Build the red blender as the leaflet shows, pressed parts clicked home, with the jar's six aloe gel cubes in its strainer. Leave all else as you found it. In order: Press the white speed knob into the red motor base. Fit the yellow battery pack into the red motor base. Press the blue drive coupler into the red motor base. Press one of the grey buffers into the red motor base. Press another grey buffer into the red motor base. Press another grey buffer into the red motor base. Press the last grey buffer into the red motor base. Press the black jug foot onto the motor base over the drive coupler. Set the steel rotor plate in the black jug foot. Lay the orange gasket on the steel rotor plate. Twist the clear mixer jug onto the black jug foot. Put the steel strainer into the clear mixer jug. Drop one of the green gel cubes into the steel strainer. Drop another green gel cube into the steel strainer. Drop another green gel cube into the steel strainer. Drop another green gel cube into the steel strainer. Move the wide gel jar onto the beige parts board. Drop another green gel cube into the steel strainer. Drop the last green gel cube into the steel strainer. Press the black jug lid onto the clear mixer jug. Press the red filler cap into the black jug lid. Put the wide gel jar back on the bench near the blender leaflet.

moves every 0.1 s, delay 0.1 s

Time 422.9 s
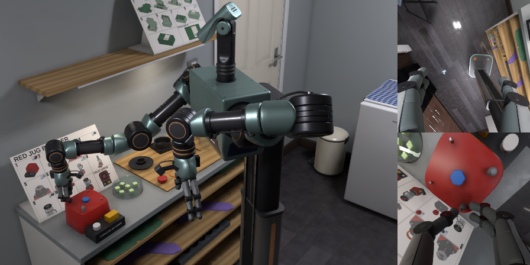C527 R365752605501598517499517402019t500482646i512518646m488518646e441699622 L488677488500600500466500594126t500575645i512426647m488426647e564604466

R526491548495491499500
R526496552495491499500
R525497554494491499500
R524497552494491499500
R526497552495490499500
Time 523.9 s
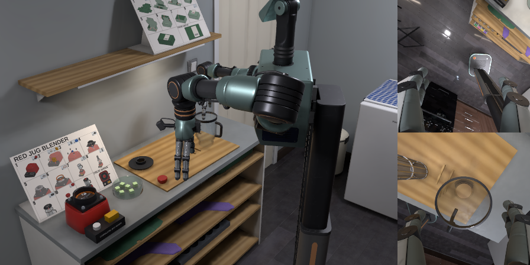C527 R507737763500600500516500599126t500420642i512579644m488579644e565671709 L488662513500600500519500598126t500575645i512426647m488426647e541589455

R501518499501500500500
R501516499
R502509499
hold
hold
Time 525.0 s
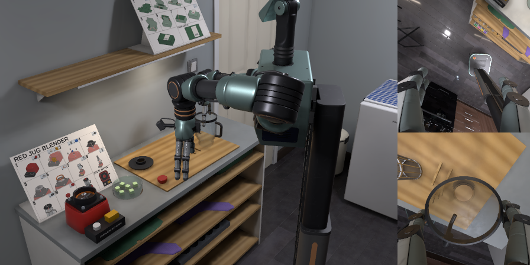C527 R507746763500600500516500599126t500425645i512574646m488573646e562674707 L488662513500600500519500598126t500575645i512426647m488426647e541589455

Rt500502500m500494500
Rt500505500i500495500m500495500
Ri500496500m500501500
Rt500501500i500495500
Rt500505502i500496502m500494502
Rt500519504i500485503m500482503
Rt500534504i500474504m500472503
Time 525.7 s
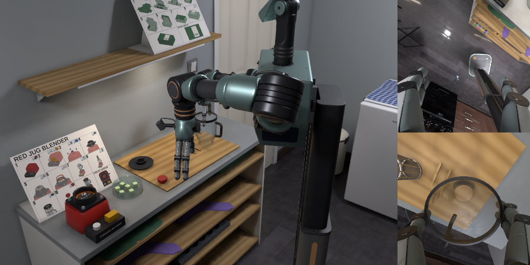C527 R507746763500600500516500599119t500430646i512567647m488567647e562674707 L488662513500600500519500598126t500575645i512426647m488426647e541589455

R501492499t500537503i500470503m500470502
R501481499t500536502i500469502m500469502
R501466500
R501453499m500468502
R498447495501497502500
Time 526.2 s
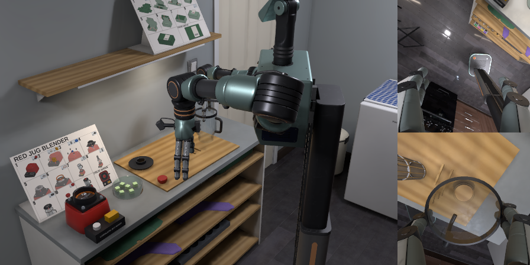C527 R506737763500600500516500599115t500433646i512565647m488566647e565672709 L488662513500600500519500598126t500575645i512426647m488426647e541589455

R494447490501494503500
R490452485502490504500
R485456480503486505500
R480460476504483506500
R477464472505481507500
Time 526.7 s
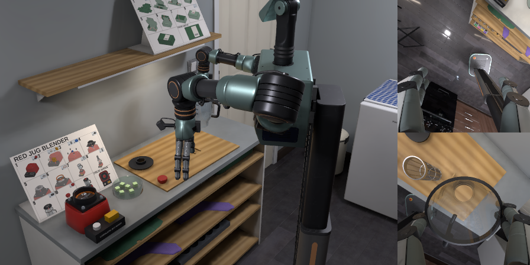C527 R500712756492600504499496600115t500433646i512565647m488566647e574660715 L488662513500600500519500598126t500575645i512426647m488426647e541589455

R476468469506479508500
R475469468507477508500
R474473467508477506500
R471476465508476505500
R469482464508475504500
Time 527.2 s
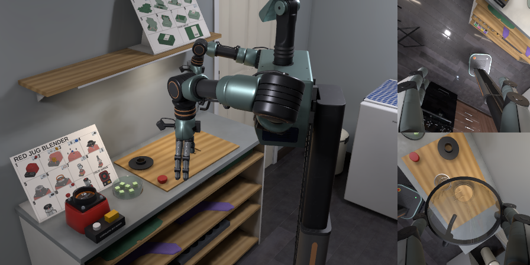C527 R484696738476596511456479588115t500433646i512565647m488565647e575656716 L488662513500600500519500598126t500575645i512426647m488426647e541589455

R468486464508474502500
R467490462508474501500
R466494461508474500500
R467497461508473499500
R468498461509473499500
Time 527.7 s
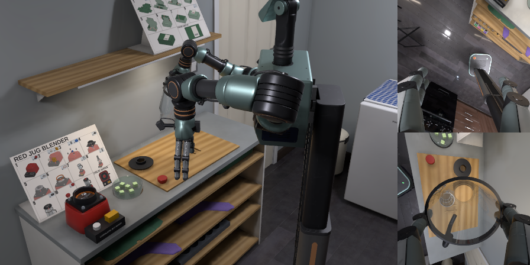C527 R466692718469595511422468553115t500433646i512565647m488565647e553676703 L488662513500600500519500598126t500575645i512426647m488426647e541589455

R468499462508474498500
R468500462508474497500
R467501462507473495500
R467502463507474494500
R466503462506473493500
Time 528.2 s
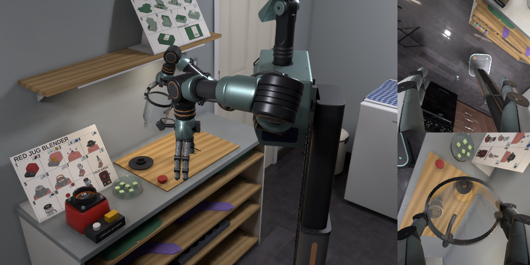C527 R450693700471595509405470511115t500433646i512565647m488565647e534684685 L488662513500600500519500598126t500575645i512426647m488426647e541589455

R467505462505473492500
R469505465504474491500
R469505465503474491500
R474504471502478493500
R481503478501484495500
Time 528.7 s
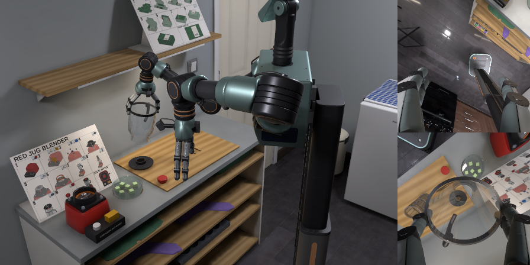C527 R433697681483598505408486463115t500433646i512565647m488565647e513678663 L488662513500600500519500598126t500575645i512426647m488426647e541589455

R490501488500490497500
R497499495
R502498501500499501500
hold
R502498501
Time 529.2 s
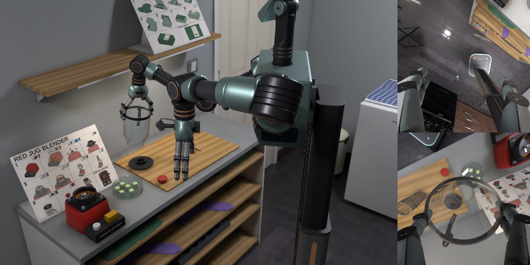C527 R429698676486599503413490452115t500433646i512565647m488565647e508673658 L488662513500600500519500598126t500575645i512426647m488426647e541589455

hold
B501500501
B507503509
B520509525
B534516541
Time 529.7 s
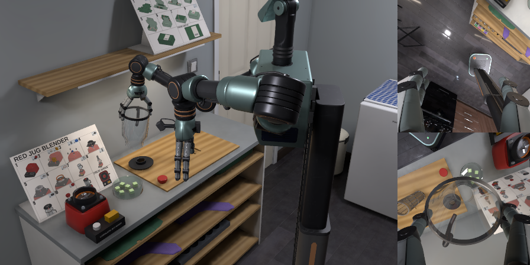C527 R426698674486599503414489450115t500433646i512565647m488565647e506673658 L488662511500600500517500599126t500575645i512426647m488426647e541589455

B544521553
B547523557
B547523557
B541520551
B529514537
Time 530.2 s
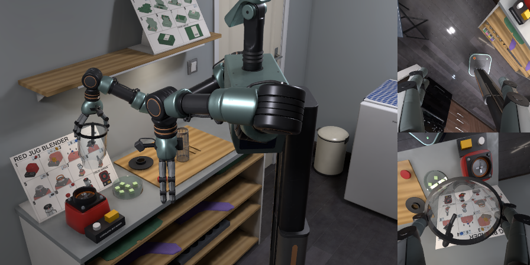C527 R380700628487599500426490433115t500433646i512565647m488565647e463673630 L474663483501600500496500600126t500575645i512426647m488426647e542589440

B515507521
hold
hold
hold
hold
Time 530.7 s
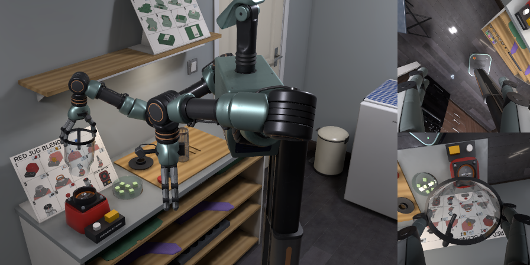C527 R378698622485599499429489431115t500433646i512565647m488565647e458674625 L478662480500600500492500600126t500575645i512426647m488426647e544590438

hold
hold
hold
hold
hold
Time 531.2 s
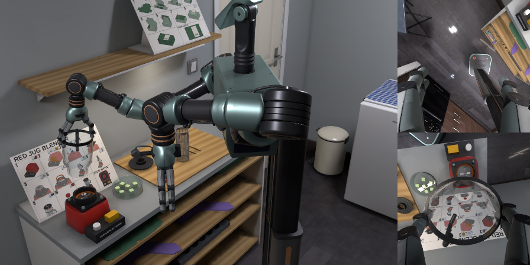C527 R375699620486599499429490431115t500433646i512565647m488565647e457673625 L476663479501600500492500600126t500575645i512426647m488426647e543589438

hold
R502499500501493500500
R500501496502486499500
R500503493503478499500
R502503493504473499500
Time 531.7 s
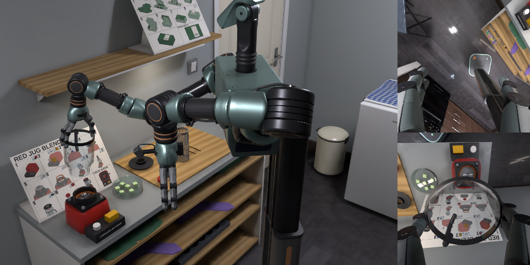C527 R377699620487599499439491422115t500433646i512565647m488565647e458673624 L477662480500600500492500600126t500575645i512426647m488426647e543589438

R504503493504470499500
R504502493503470498500
R503502493503469498500
R502502493503469499500
R502503493503469499500
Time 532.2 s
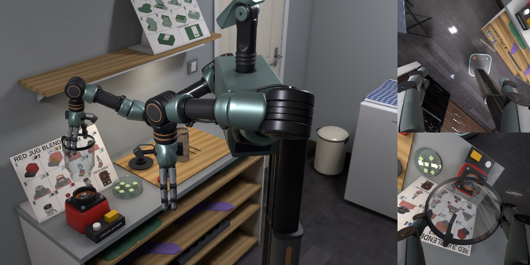C527 R377702616491600499495499400115t500433646i512565647m488565647e457672621 L477662480500600500492500600126t500575645i512426647m488426647e543589438

R503504493503469498500
R503503493503469498500
R503503493502469499500
R503503493502470499500
R503503493502470498500
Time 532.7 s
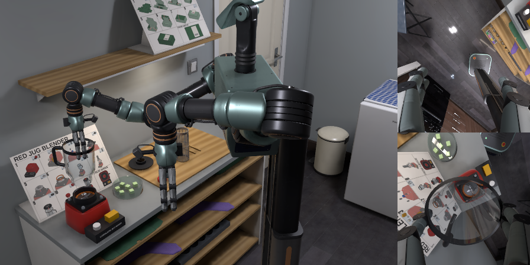C527 R378705612494600500550503414115t500433646i512565647m488565647e457671618 L477662479500600500492500600126t500575645i512426647m488426647e543589438

R503502494501469498500
R502503494501469499500
R502503493501469499500
R502503493501470499500
R503502494501471499500
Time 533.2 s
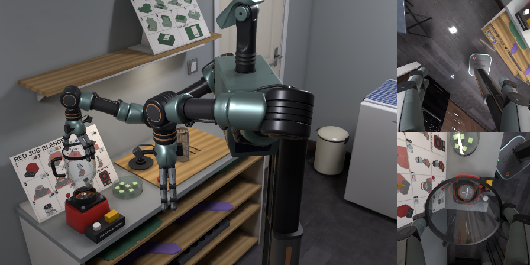C527 R378707608498600500587502450115t500433646i512565647m488565647e457670616 L477662479500600500492500600126t500575645i512426647m488426647e543589438

R503502494500474499500
R503501496500479499500
R502500498500486499500
R502499499500493500500
hold
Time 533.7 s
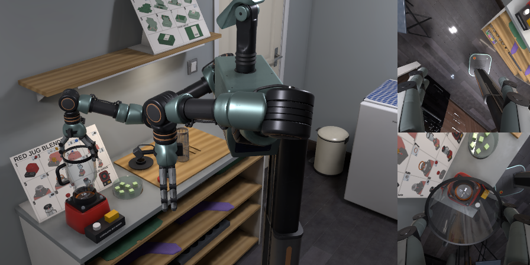C527 R379709605500600500599500486115t500433646i512565647m488565647e456669615 L477662479500600500492500600126t500575645i512426647m488426647e543589438

hold
hold
hold
hold
R502498502
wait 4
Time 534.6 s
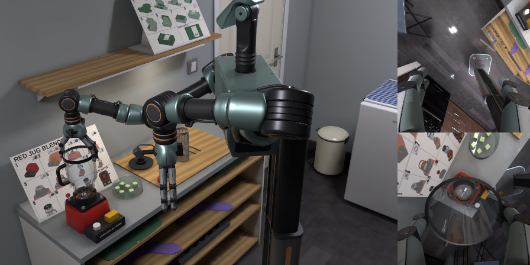C527 R379709605499600500599501486115t500433646i512565647m488565647e457670615 L477662479500600500492500600126t500575645i512426647m488426647e543589438

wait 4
R501503499500499499500
R500509498
R500512498
R501512500
R502512500
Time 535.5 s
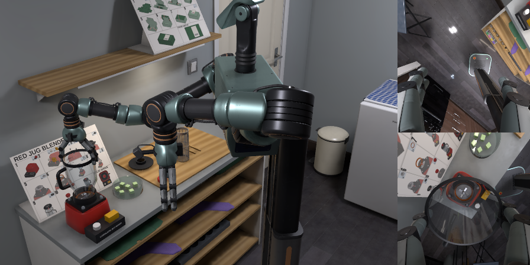C527 R378715604501600500599499487115t500433646i512565647m488565647e456669614 L477662479500600500492500600126t500575645i512426647m488426647e543589438

R502510501
R502505501
hold
hold
hold
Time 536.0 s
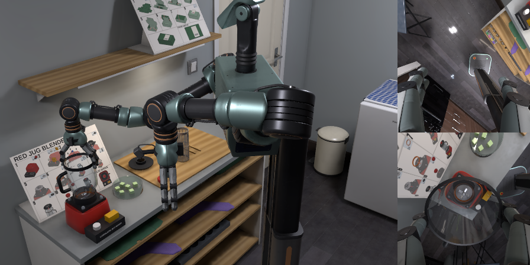C527 R379717605500600500599500487115t500433646i512565647m488565647e457670614 L477662479500600500492500600126t500575645i512426647m488426647e543589438

R501500500500502500500
R501500501500512500500
R502500501500524500500
R502500501500533500500
R501500500500538500500
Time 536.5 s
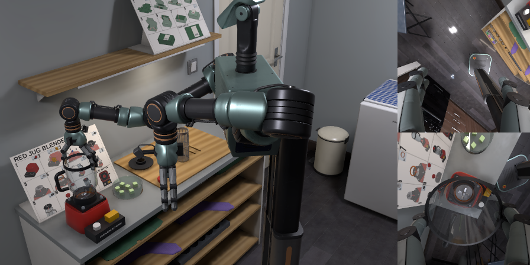C527 R379718605500600500593500464115t500433646i512565647m488565647e457670614 L477662479500600500492500600126t500575645i512426647m488426647e543589438

R501500500500540500500
R502500500500539500500
R502500500500540500500
R501500500500539500500
R501500500500540500500
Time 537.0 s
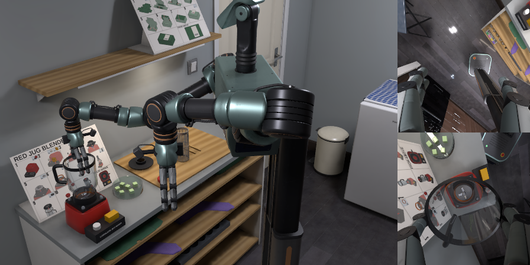C527 R379718605500600500546500411115t500433646i512565647m488565647e457670614 L477662479500600500492500600126t500575645i512426647m488426647e543589438

R502500500500539500500
R501500501500539500500
R501499501500539500500
R501500500500540500500
R501500500500540500500
